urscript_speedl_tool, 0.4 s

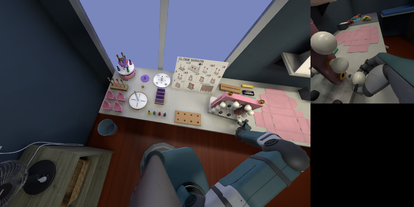R 697 850 199, 9 66 75, 93 21 -30, 28, tips 15 23 124, 24 67 126, 7 67 125. Base. Head 80 67. Camera 913, 0 92 39, 100 0 0

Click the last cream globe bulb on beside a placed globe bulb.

speedl(in_tool([0.011, 0.001, 0.012, 0.01, 0.00, 0.02]), a=5)
rq_move(219)
set_thumb([-0.003, -0.011, 0.002])
set_index([0.001, 0.003, 0.000])
set_middle([0.001, 0.003, 0.001])
set_base([0.000, 0.000, 0.000])
set_head([0.00, 0.00])
